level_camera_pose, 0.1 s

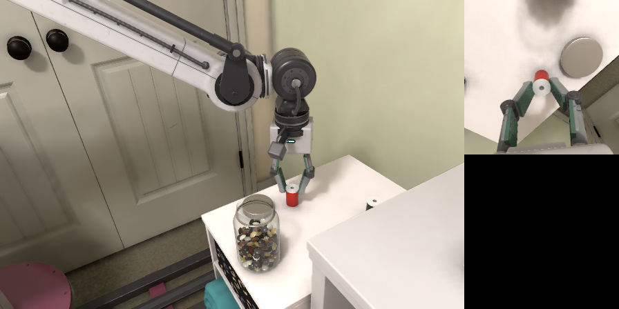R 83 458 572, 0 100 0, -97 0 25, 27. Camera 509, -5 54 84, 99 10 0
R521614393500600500403500525027

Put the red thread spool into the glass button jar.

R521607393500600500402500521017
